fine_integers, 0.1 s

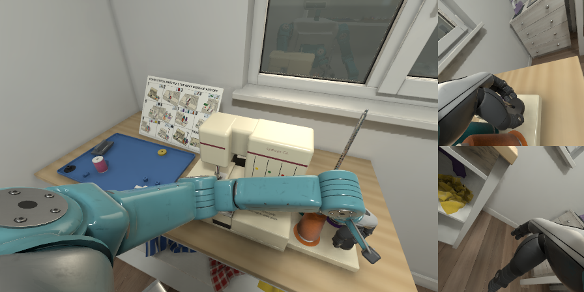R 341 -361 678, 0 0 -100, 100 0 0, 96, tips 15 -12 123, 21 106 124, 4 106 125. L 527 -17 880, -2 -1 -100, -89 45 1, 35, tips 15 -21 124, 24 -70 125, 6 -71 125. Base. Head 43 37. Camera 147 58 1341, 59 54 -60, 68 -74 0
34136,-36114,67777,22202,22218,-22,9600,1503,-1202,12307,2121,10564,12425,404,10633,12532,52739,-1725,87971,16316,-26533,9,3478,1469,-2082,12409,2391,-6990,12540,644,-7131,12541,0,0,0,7436,6436

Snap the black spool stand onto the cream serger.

34114,-36066,67786,22200,22220,-10,9600,1500,-1198,12309,2123,10560,12426,403,10630,12534,53897,-1750,86170,16918,-26406,-35,1993,1625,-3081,12220,2310,-6479,12423,630,-6641,12386,-1,5,0,7431,6436
